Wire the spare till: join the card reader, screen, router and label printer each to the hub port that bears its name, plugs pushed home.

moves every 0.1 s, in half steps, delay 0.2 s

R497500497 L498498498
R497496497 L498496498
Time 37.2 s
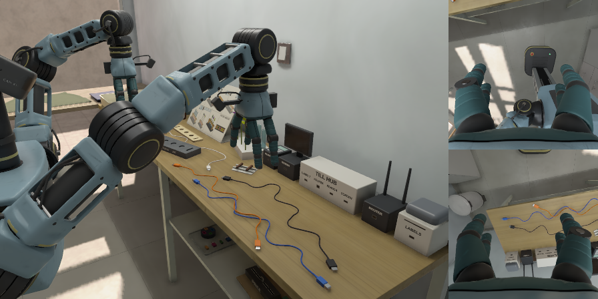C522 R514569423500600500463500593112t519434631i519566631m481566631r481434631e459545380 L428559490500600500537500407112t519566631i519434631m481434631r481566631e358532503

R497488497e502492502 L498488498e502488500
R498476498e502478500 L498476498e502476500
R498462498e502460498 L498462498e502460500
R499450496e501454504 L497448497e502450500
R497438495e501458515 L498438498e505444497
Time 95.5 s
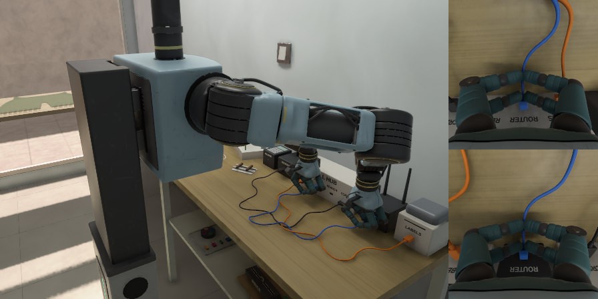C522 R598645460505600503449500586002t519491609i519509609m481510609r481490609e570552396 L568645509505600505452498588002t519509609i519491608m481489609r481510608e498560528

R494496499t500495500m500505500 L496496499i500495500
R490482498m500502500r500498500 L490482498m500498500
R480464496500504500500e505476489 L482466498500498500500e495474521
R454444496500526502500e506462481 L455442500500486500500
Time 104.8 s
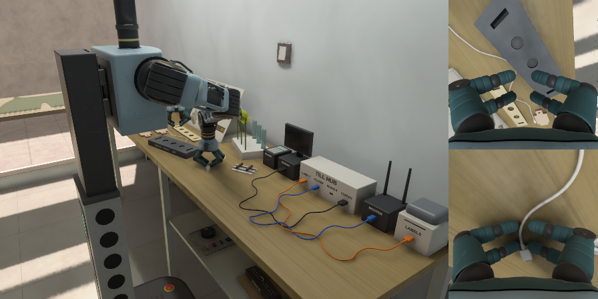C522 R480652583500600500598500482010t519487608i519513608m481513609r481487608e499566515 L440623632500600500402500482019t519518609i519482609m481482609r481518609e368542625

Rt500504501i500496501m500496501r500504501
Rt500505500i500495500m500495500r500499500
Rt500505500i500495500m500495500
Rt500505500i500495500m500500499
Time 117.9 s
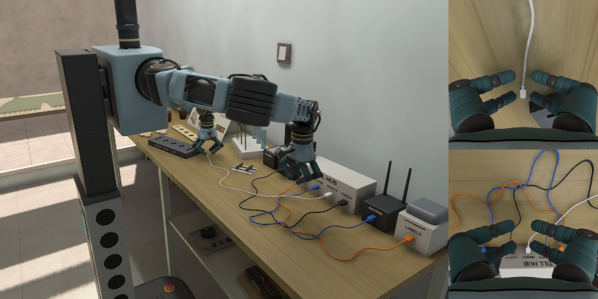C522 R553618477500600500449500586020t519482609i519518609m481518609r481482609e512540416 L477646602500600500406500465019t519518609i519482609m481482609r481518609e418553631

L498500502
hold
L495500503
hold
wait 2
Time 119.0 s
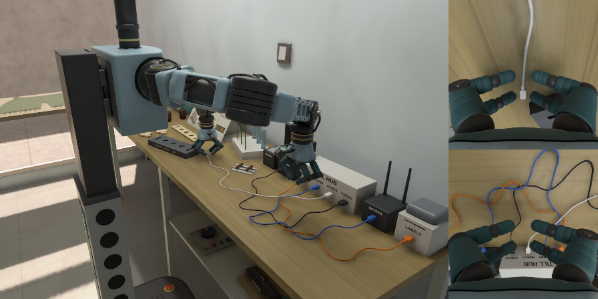C522 R553618477500600500449500586020t519482609i519518609m481518609r481482609e512540416 L477648602500600500405500468019t519518609i519482609m481482609r481518609e418554630

L498516500500502498500
L498508500
hold
hold
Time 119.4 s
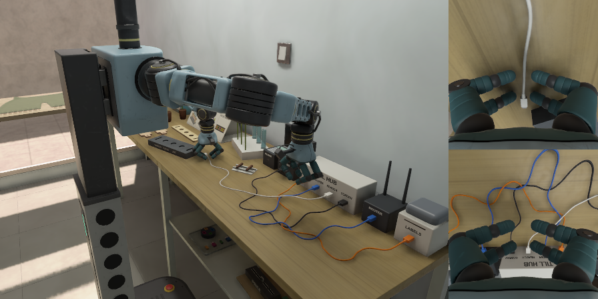C522 R553618477500600500449500586020t519482609i519518609m481518609r481482609e512540416 L478652602500600500405500470019t519518609i519482609m481482609r481518609e419556630

Lt500495500i500505500m500505500r500495500
hold
hold
Lt500495500i500505500m500505500r500495500
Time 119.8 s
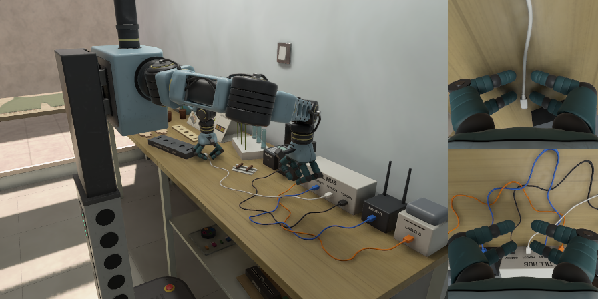C522 R553618477500600500449500586020t519482609i519518609m481518609r481482609e512540416 L477652602500600500405500470011t519514609i519486609m481486609r481514609e419556630

Lt500495500i500505500m500505500r500495500
hold
Lt500495500i500505500m500505500r500495500
Lt500496500i500505500m500505500r500495500
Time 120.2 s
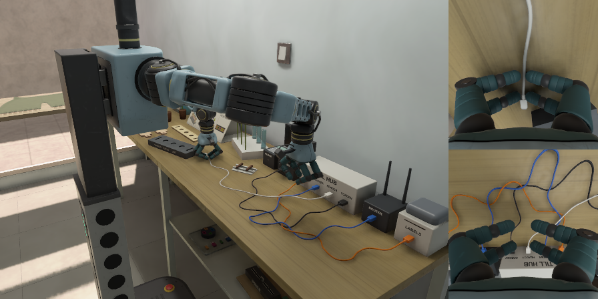C522 R553618477500600500449500586020t519482609i519518609m481518609r481482609e512540416 L477652602500600500405500470002t519509609i519490609m481490609r481510609e419556630

Lt500496500
Lt500495500i500505500m500499500r500501500
Lt500496500i500505500
Lt500498498i500503498m500503498r500497498
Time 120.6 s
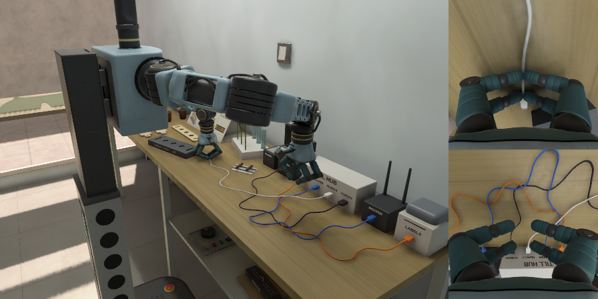C522 R553618477500600500449500586020t519482609i519518609m481518609r481482609e512540416 L477652602500600500405500470000t519506610i519492610m481491610r481508610e419556630

Lt500497497i500505496m500506497r500494497
hold
hold
hold
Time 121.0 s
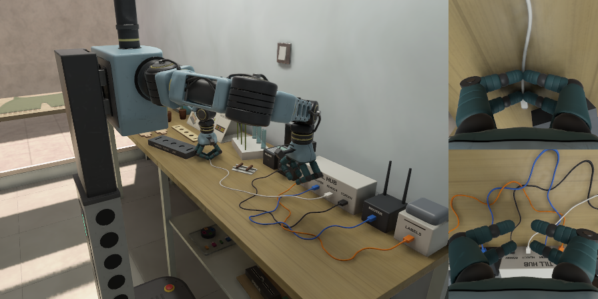C522 R553618477500600500449500586020t519482609i519518609m481518609r481482609e512540416 L478652602500600500405500470000t519506610i519493610m481493609r481507609e419556630

hold
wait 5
L498488500
L498472498500502500500
L499438496500518500500e492468508
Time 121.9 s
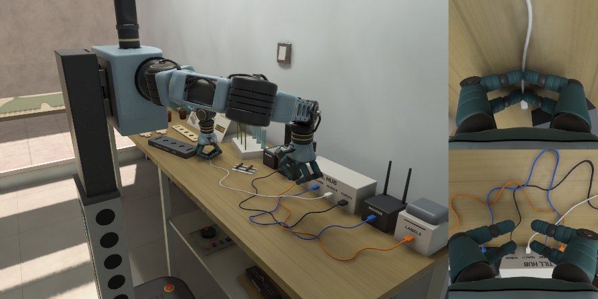C522 R553618477500600500449500586020t519482609i519518609m481518609r481482609e512540416 L477651602500600500405500470000t519506610i519493610m481493609r481507609e419556630

L501410488500534500500e489452512
L504388472500552500500
L508384453498564502500
L515402423498570502500
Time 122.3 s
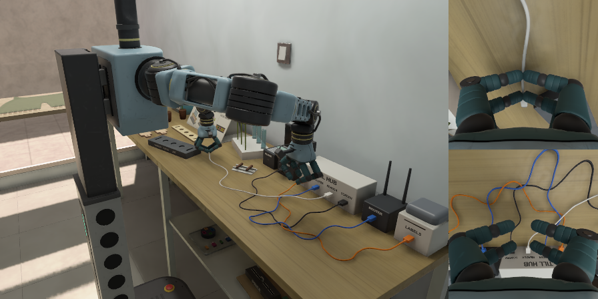C522 R553618477500600500449500586020t519482609i519518609m481518609r481482609e512540416 L478636599501600500400501491000t519506610i519493610m481493609r481507609e417549632

L521428398498572502500
L531458380500572502500
L544480375500572502500e608500456
L560494378498572502500e617500442
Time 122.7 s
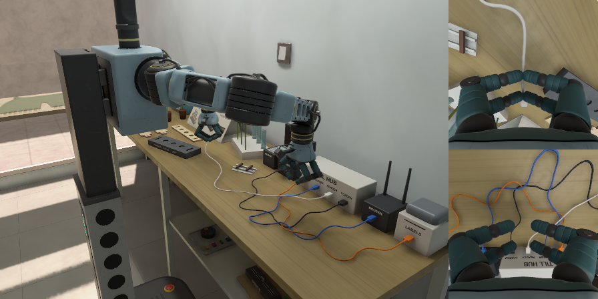C522 R553618477500600500449500586020t519482609i519518609m481518609r481482609e512540416 L483624581500600500406500534000t519506610i519493610m481493609r481507609e425545630

L574504387498572500500
L589510403498572500500
L604516421498572500500
L615520454498570500500
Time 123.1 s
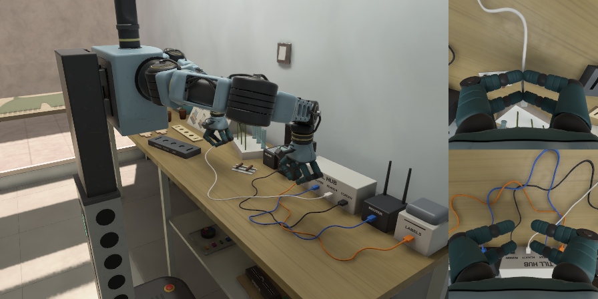C522 R553618477500600500449500586020t519482609i519518609m481518609r481482609e512540416 L494624564498600500425499567000t519506610i519493610m481493609r481506609e445546618

L621526488498564498500
L615538526498544498500
L601552551
L580568557
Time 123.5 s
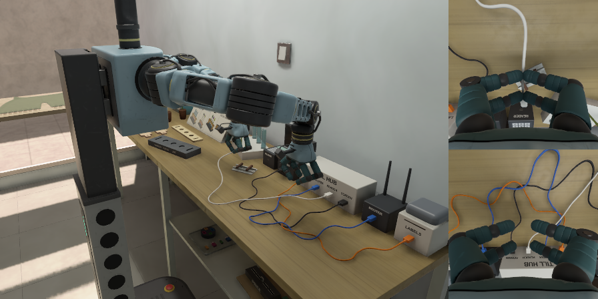C522 R553618477500600500449500586020t519482609i519518609m481518609r481482609e512540416 L515629559497600499456499590000t519506610i519493610m481493609r481506609e458551604

L561576548
L538566533
L522548521
L507526514
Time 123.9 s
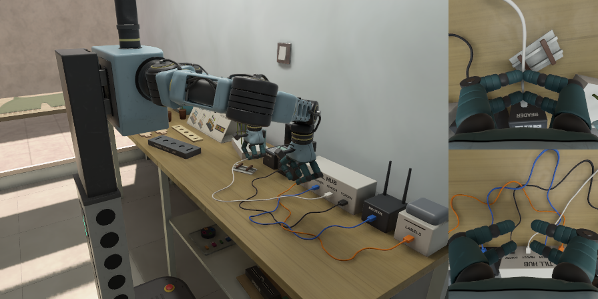C522 R553618477500600500449500586020t519482609i519518609m481518609r481482609e512540416 L527641567497600499459500591000t519506610i519493610m481493609r481506609e461559594

hold
hold
hold
hold
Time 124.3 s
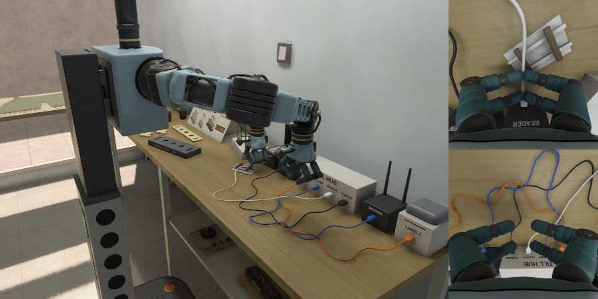C522 R553618477500600500449500586020t519482609i519518609m481518609r481482609e512540416 L528644568498600499458500591000t519506610i519493610m481493609r481506609e462561592

hold
hold
L498498502
hold
L498498502
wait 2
L500500502504498491500e500488508
L500502502508498481500
L502502502508498481500
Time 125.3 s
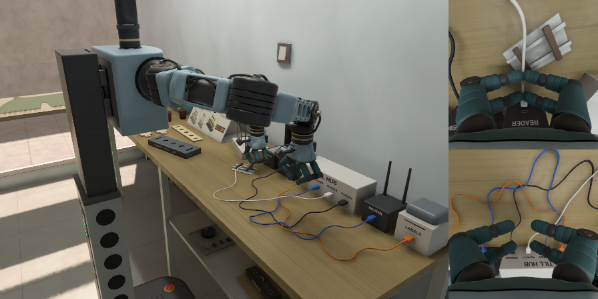C522 R553618477500600500449500586020t519482609i519518609m481518609r481482609e512540416 L529644569499600500458500591000t519506610i519493610m481493609r481506609e462560592

L502500502505498487500
hold
L498498500501500496500
hold
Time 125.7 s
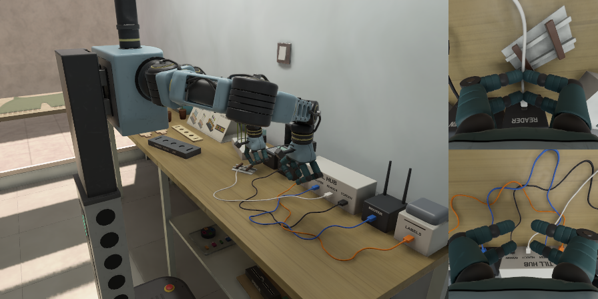C522 R553618477500600500449500586020t519482609i519518609m481518609r481482609e512540416 L530645569508600504457500590000t519506610i519493610m481493609r481506609e461558595

hold
L498500502
hold
hold
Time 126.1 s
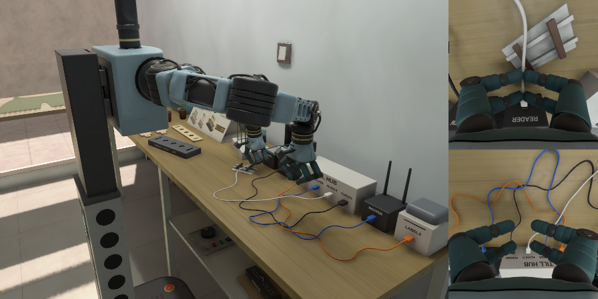C522 R553618477500600500449500586020t519482609i519518609m481518609r481482609e512540416 L530645569509600504457500590000t519506610i519493610m481493609r481506609e461558596

hold
L500498502
L501498504
L505498505
L507498506
L510500508
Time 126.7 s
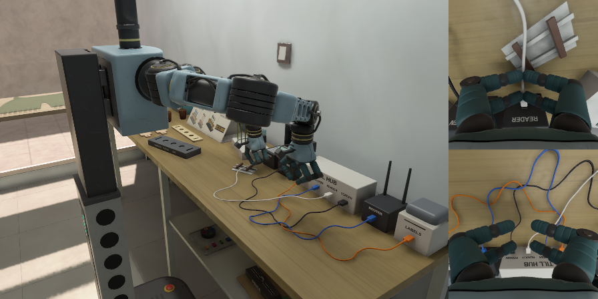C522 R553618477500600500449500586020t519482609i519518609m481518609r481482609e512540416 L530645569509600504457500590000t519506610i519493610m481493609r481506609e461559595

L512500509
L512498509
L512496511
hold
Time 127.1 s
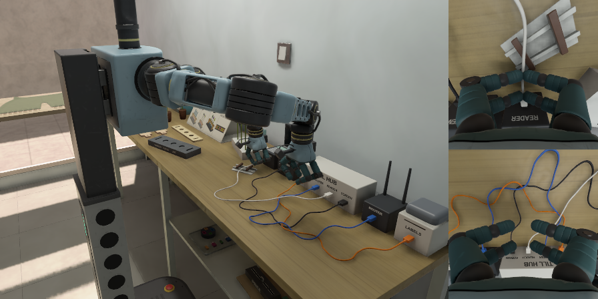C522 R553618477500600500449500586020t519482609i519518609m481518609r481482609e512540416 L532645570509600504457500590000t519506610i519493610m481493609r481506609e461559593

Lt500496497i500506496m500505497r500495497
L507500508m500506496r500495496
Li500507495r500494496
Lt500495496m500507495r500493495
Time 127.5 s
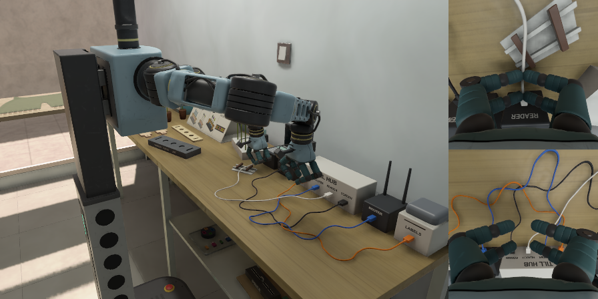C522 R553618477500600500449500586020t519482609i519518609m481518609r481482609e512540416 L532645570509599504457500590000t519506609i519493610m481493609r481506609e462559593

Li500508495
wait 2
L501500504
L498500502
L496500501
hold
Lt500496497i500506495m500506496r500495496
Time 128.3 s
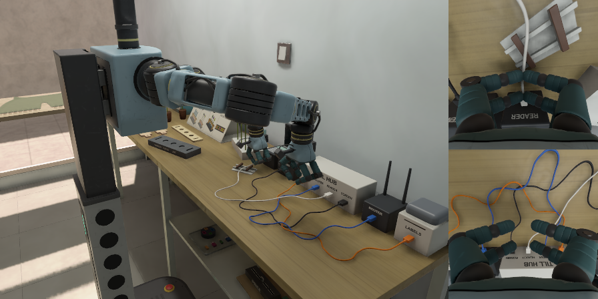C522 R553618477500600500449500586020t519482609i519518609m481518609r481482609e512540417 L532645570509599504457500590000t519506609i519493610m481493609r481506609e461559594

Lt500497498i500505497m500504498r500496498
hold
hold
Lt500500498i500501497m500501498r500500498
